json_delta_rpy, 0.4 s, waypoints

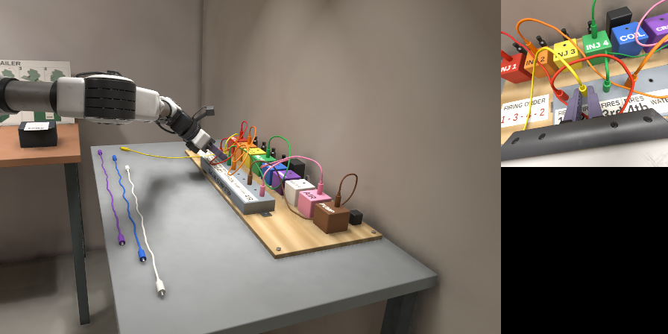R 800 353 65, 71 29 -64, 38 -93 -1, 12. Base. Camera 839 -816 443, 4 94 -33, 100 -2 6

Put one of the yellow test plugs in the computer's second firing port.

{"arm": {"position": {"x": -1.1, "y": -0.2, "z": 3.3}, "grip": 0.20}, "base": {"forward": -0.1, "left": -0.1, "turn_left": 0.0}}
